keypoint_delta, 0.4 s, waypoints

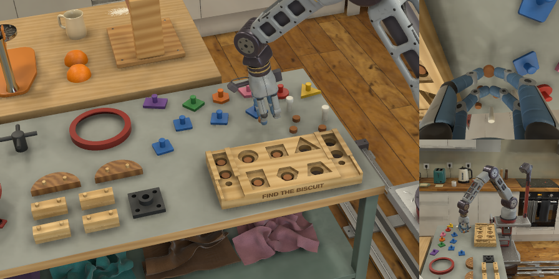R 109 1075 1446, 16 99 4, -20 0 98, 15, tips 18 -16 147, 18 16 147, -18 7 143, -18 -6 143. Base. Camera 1126, -3 62 78, 100 5 0

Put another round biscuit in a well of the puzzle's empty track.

R615478435497501513503501484t500509497i500485495m500497499r500504498
